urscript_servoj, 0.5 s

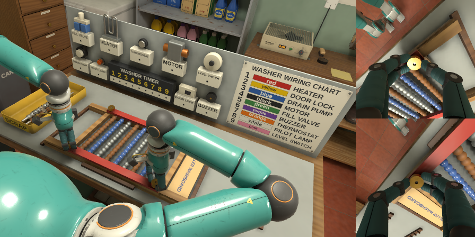R joints 99 80 -51 141 -74 96 -138, 335 -193 67, 0 0 -100, 70 71 0, 19, tips 0 -18 145, 12 18 147, -12 17 146. L joints 133 73 -88 138 -72 78 139, 337 136 67, 1 0 -100, 67 74 0, 18, tips 0 18 145, 12 -18 147, -12 -17 146. Torso joints 386. Base. Camera -93 -379 710, 73 25 -64, 41 -91 11
servoj([1.7332, 1.3884, -0.8901, 2.4614, -1.2925, 1.6739, -2.4172]) # right
rq_move(217) # right
set_thumb([0.000, -0.018, 0.145]) # right
set_index([0.012, 0.018, 0.147]) # right
set_middle([-0.012, 0.017, 0.146]) # right
servoj([2.3145, 1.2738, -1.5396, 2.4158, -1.2531, 1.3546, 2.4181]) # left
rq_move(219) # left
set_thumb([0.000, 0.018, 0.145]) # left
set_index([0.012, -0.018, 0.147]) # left
set_middle([-0.012, -0.017, 0.146]) # left
set_torso([0.386])
set_base([0.000, 0.000, 0.0000])

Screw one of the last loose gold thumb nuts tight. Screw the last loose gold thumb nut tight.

servoj([1.7962, 1.4057, -0.9726, 2.4632, -1.2911, 1.6310, -1.2401]) # right
rq_move(248) # right
set_thumb([0.000, -0.009, 0.142]) # right
set_index([0.012, 0.009, 0.144]) # right
set_middle([-0.012, 0.012, 0.145]) # right
servoj([2.2171, 1.2647, -1.4288, 2.4128, -1.2703, 1.4123, 1.2548]) # left
rq_move(248) # left
set_thumb([0.000, 0.010, 0.142]) # left
set_index([0.012, -0.010, 0.144]) # left
set_middle([-0.012, -0.012, 0.144]) # left
set_base([0.000, 0.000, -0.0001])
